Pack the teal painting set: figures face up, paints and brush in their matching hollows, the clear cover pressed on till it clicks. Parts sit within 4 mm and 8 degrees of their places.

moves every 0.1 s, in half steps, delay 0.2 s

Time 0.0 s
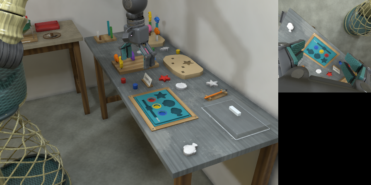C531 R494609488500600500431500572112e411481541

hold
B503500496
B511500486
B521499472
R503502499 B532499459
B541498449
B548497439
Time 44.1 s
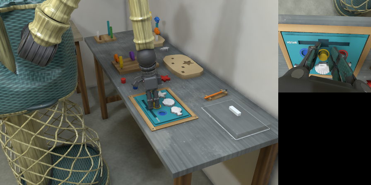C531 R509669510510599500491500600035e480493502

R463456569499496502500e467480472
R453480591500494504500e490486542
R451492599499494506500e499490571
R447496597499494506500e500494569
R446496596501492505500e499498562
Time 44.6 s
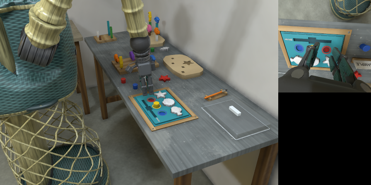C531 R502657523509600501488500599041e472487487

R446494596501492505500e500500557
R447494597501494505500e502502554
R449496598501494505500e504506553
R447496597501494505500e505508551
R448498595500494504500e505510551
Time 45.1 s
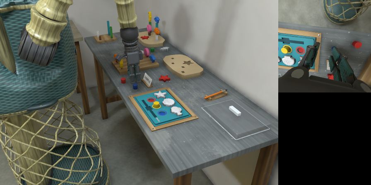C531 R487656548504600500482501598041e470485506

R453506586500494504500
R462516571
R477526544502498504500
R488530521
R499522506
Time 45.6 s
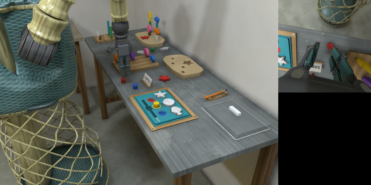C531 R474656571501600499477501597041e470488523

R501512503
R499506502
hold
hold
hold
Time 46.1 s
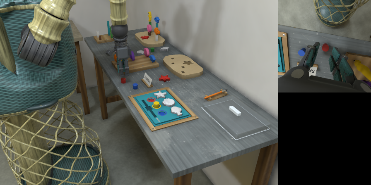C531 R473661574500600500476500597041e471490531

hold
R499510502
R498522503
R498532503
R498536503e497518558
R497532501e496518551
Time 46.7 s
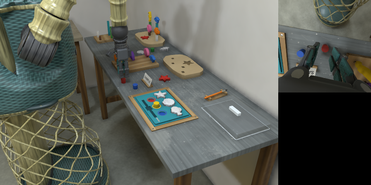C531 R472664574500600500476500597041e471492535

R500522500
R500514500
R500508500
hold
hold
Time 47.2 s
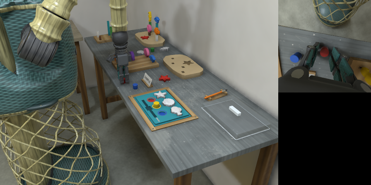C531 R472671575500600500476500597041e470496546

R498500499
R498500499500498500500
hold
hold
R500500500500500500480
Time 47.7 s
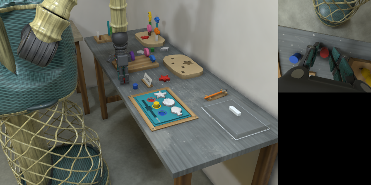C531 R472671575500600500476500597041e470496547

hold
hold
hold
R500494500
R500484500
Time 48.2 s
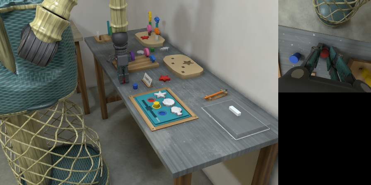C531 R472671575500600500476500597024e470496547

R500470500
R500456500
R500456500e508478429
R498464499e507486444
R500480500e504492465
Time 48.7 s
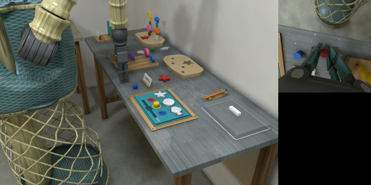C531 R472667575500600500476500597024e470492538

R499492502e502498485
Re502500497
hold
hold
R510498487
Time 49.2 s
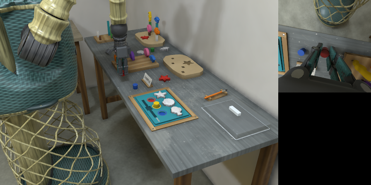C531 R472660575500600500475500597024e471490529

R521496471500498500500
R537492447500496500500e521500431
R549490426500496500500e527500405
R557490415500496500500e528504387
R561490408498494499500e522508381
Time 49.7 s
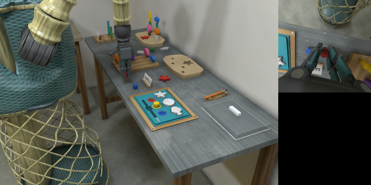C531 R478659567500600500474499596024e474490521

R564492408498494499500
R564494408498494499500
R564496408498494499500e505520383
R563498409498494499500e503524386
R558508418498494499500e503526410
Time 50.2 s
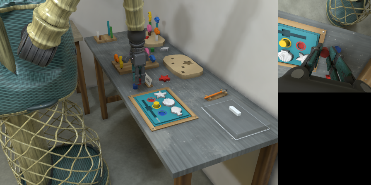C531 R495657542499600501469499595024e480493488

R549516431498494499500e505524438
R534524457e511518476
R515526481e518512508
R505522496e516506521
R502512501e509504517
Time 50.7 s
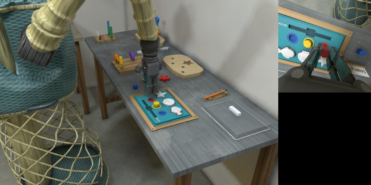C531 R508661524499600501465499594024e482500464

R500506500e502502508
R500500500e501500503
hold
hold
hold
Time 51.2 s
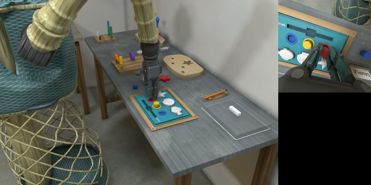C531 R508664524500600500465499594024e484501468

R500510500
R500522500
R500526500e518510522
R499522502e515510518
R500514500e510506515
R500508500e507504511
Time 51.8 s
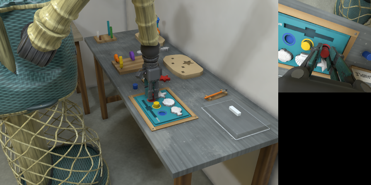C531 R508668524500600500465499594024e487503471

R499504502e503502506
Re501502503
R500500500
hold
hold
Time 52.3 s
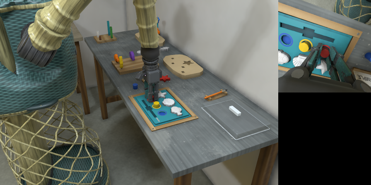C531 R508670524500600500465500594024e489504473

hold
R500500500500500500510
R500500500500500500509
hold
hold
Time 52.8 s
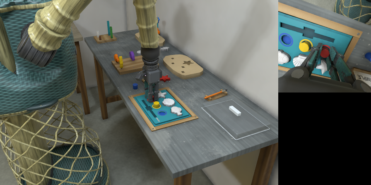C531 R508670524500600500465500594029e489504473

R499500502
hold
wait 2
R498484499
R496468502500500500508
R490448517e467476477
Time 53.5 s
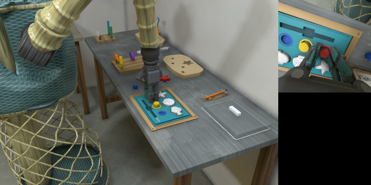C531 R508670524500600500465500594033e489504473

R479440536500502500500e464470491
R465456565500506500500e476468537
R452480585500510500500e494474584
R448492595500510500500e498476605
R448496592500510500500e495482605
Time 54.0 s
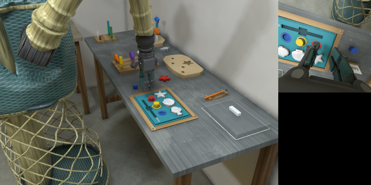C531 R503658531500600501467499594041e481497473

R451498582500508500500e493488593
R459502571502506501500e494492579
R475512548502504501500e499500562
R489520524502504501500
R496518507
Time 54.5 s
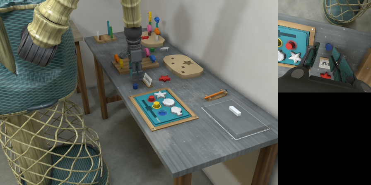C531 R490657556500600500475500597041e479492500

R499512502
hold
R499502502
hold
hold
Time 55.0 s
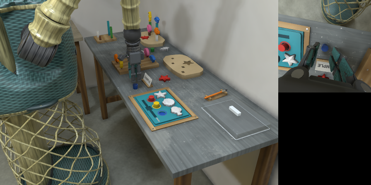C531 R489661558500600500476500597041e480493508

hold
R500512500
R500524500
R501532503
R500536504
R499530502
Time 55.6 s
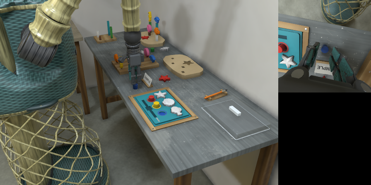C531 R489664557500600500476500597041e481494512

R500522500
R500514500
R500508500
hold
R500500500
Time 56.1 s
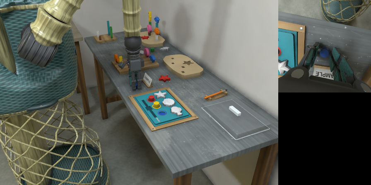C531 R488671558500600500476500597041e482497523

hold
hold
hold
R500500500500500500479
hold
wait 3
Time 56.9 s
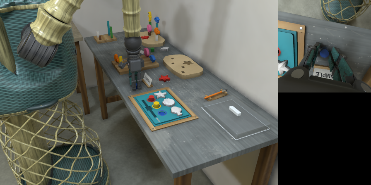C531 R489671558500600500476500597029e482498524

hold
R500494500e502498488
R500484500e501492470
R498470499e497486452
R498456499e492482433
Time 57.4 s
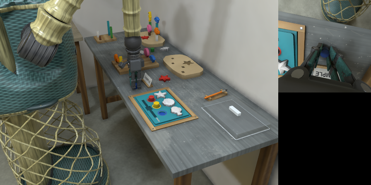C531 R489670558500600500476500597024e482497523

R499456502e490482432
R498466499e493488448
R499478502e495492468
hold
hold
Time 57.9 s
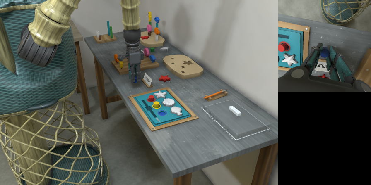C531 R488661558500600500476500597024e480493509

hold
R506498485
R513496468500498500500
R526494446500496500500
R534490428500496500500e504506408
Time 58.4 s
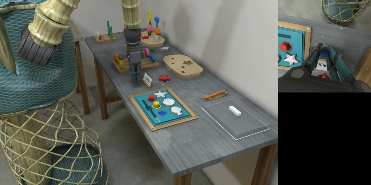C531 R489660556500600500476500597024e480493506

R541488415500496500500e501508385
R545488406498496499500e493512383
R545490404498494499500e486514384
R545492404498494499500e483518389
R545496404498494499500e481520395
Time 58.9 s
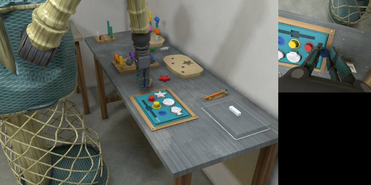C531 R500657534500600501472499596024e480495479

R547500405e479524400
R547500405498496499500e476528406
R545502406497494501500e476528413
R540510417e485526434
R533522434498496499500e496526459
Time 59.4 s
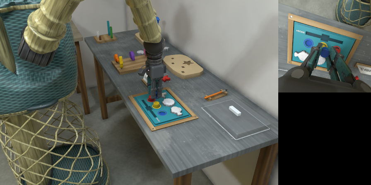C531 R511657511500600501467499595024e475502448

R522526462e507518483
R511526485e516512504
R504518498e515504513
R500510500e509502508
R500504500e505502503
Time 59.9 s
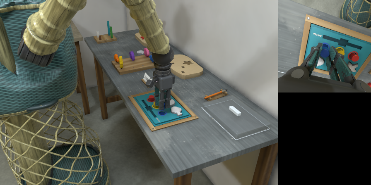C531 R519663496500600501465499594024e474509437

Re502502501
hold
R499498502
hold
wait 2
R499510502
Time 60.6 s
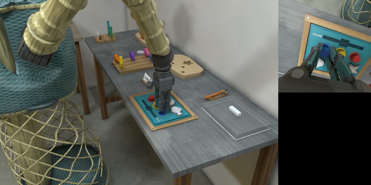C531 R519664496500600500465500594024e476509438

R499520502
R500522500
R500520500
R499514502
R499508502
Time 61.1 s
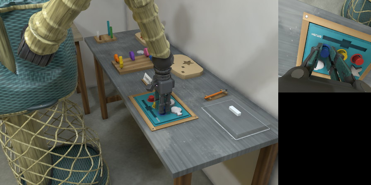C531 R519667496500600500465500594024e478510440

R500504500
hold
hold
hold
R499500502500500500510
R499500502500500500509
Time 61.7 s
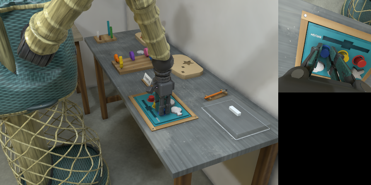C531 R519670496500600501465500594024e480511442

hold
hold
hold
hold
R500484500e486496488
R502464501500500500490e474490481
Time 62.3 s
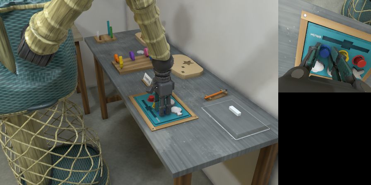C531 R519670496500600501465499594033e480511442

R519446511e471488479
R543440522500498500500e481494485
R570460535500496500500e512510502
R590482544500496500500e543524522
R601494548499494502500e556532534
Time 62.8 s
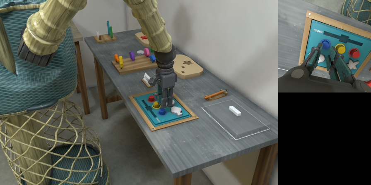C531 R523660498500600501464499593023e475509438

R601494548500494500500e556534539
R599494549501494498500e553534540
R600492550499494497500e552534541
R601494548499494497500e551536543
R601496548501494498500e550538545
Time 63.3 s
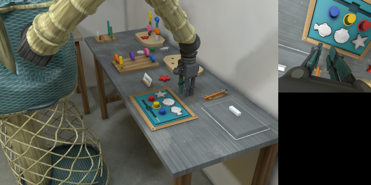C531 R547657510499600500460499592023e488517446

R600494547501494498500e550538549
R600494547501494498500e549540551
R590504544e546542549
R573514537499496497500e539542545
R547524522
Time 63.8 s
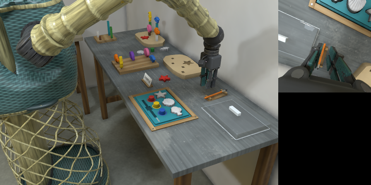C531 R574655523499600500455499589023e502527459

R522528510
R505522503
R502512501
hold
hold
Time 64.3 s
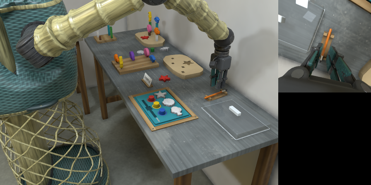C531 R588661530500600500453500588023e509535467

R498500499
hold
hold
hold
R500510500
R499522502
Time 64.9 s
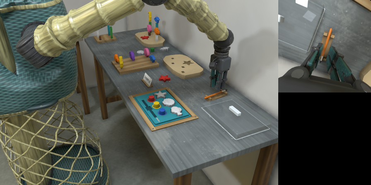C531 R588661530500600500453500588023e510535467

R501534503
R501538503
R499532502
R499520502
R499512502
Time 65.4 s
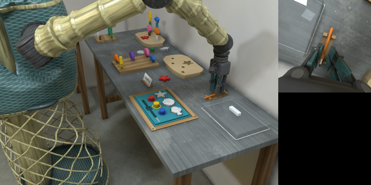C531 R588667530500600500453500588023e512539469

R500508500
R500504500
hold
hold
hold
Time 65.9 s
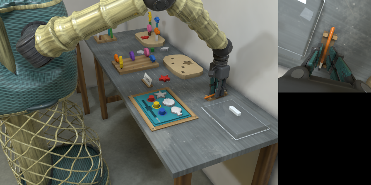C531 R588672530500600500453500588023e513541470

hold
R499498502
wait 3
R500500500500500500484
hold
hold
R499498502
hold
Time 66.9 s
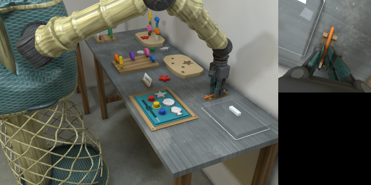C531 R588672530500600500453500588008e513540470

R499498502500500500497
R500494500500500500505e499502490
R500484500
R498470499
R497456501
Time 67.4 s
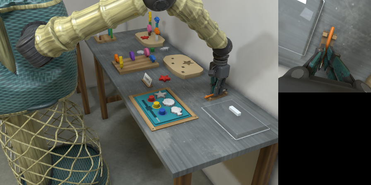C531 R588671530500600500453500588008e513541469

R499454502
R500464500
R500480500
R500492500
hold
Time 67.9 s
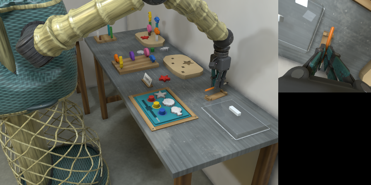C531 R588661530500600500453500588008e510535468

hold
hold
R484498496500508500500
R464498491500520500500e485478487
R435496484500536500500
R413496478500550500500
